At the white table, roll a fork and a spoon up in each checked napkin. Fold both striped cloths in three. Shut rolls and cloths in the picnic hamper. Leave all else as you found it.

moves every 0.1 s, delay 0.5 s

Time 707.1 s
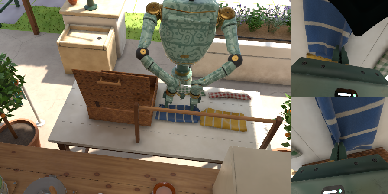C547 R531860565479598494488492401003e490773605 L577860559495600492512509599003e639770586

hold
hold
hold
hold
hold
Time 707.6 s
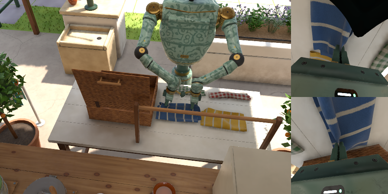C547 R531856565479598494488492401003e488770604 L577856559496600492512509599003e640768585

R501502500
R501505499
R501508498500500499500
R501510498
R501511498499499498500
R501510498
R501507499500500499500
R501505500
hold
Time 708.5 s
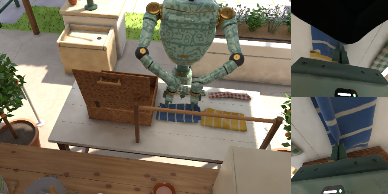C547 R531858564479598495488492401003e490771605 L577856559496600492512509599003e640768585

R500502500
hold
hold
hold
R499501501499500499540
